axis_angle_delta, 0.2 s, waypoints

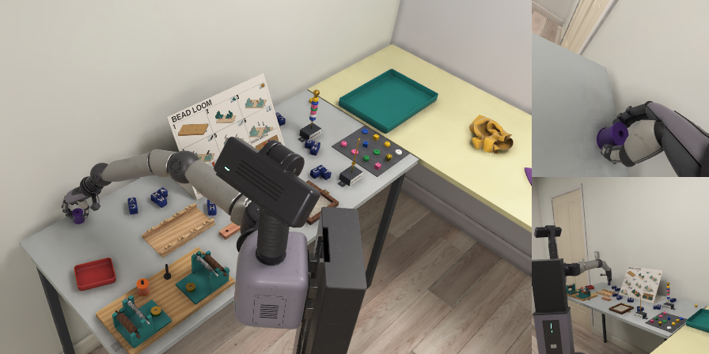R 644 -405 826, 0 0 -100, 100 -6 0, 31, tips 13 17 105, 20 61 106, 5 60 105, -8 34 56. Base. Camera 105 845 2210, -2 -73 -68, -100 -3 7

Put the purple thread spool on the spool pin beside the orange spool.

position: 0.0 0.0 0.0; gripper: 2.2; thumb: 0.0 0.4 0.0; index: 0.0 -0.6 0.0; middle: 0.0 -0.5 0.0; ring: 0.0 0.0 0.0
base: 0.0 0.0 0.0
